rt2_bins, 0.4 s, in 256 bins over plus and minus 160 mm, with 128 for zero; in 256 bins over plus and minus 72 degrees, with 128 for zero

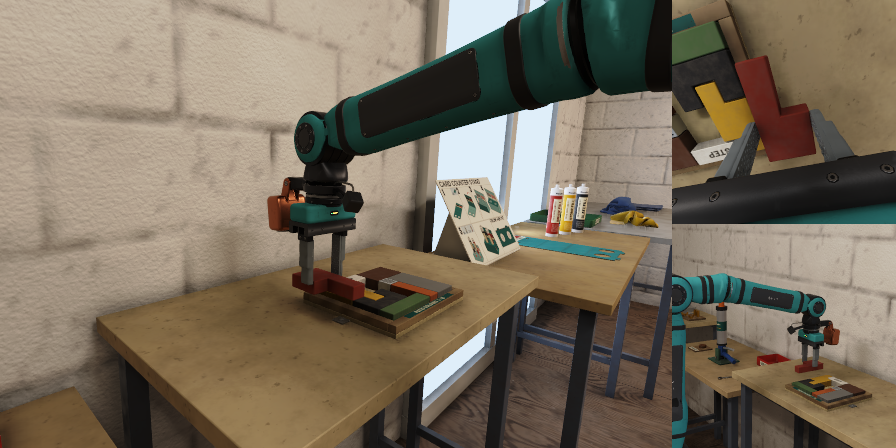R 614 -72 934, 0 1 -100, 8 100 1, 59. Camera 187 400 1132, 64 -75 -17, -76 -65 3

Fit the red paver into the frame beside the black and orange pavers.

0 117 62 126 128 128 131 143
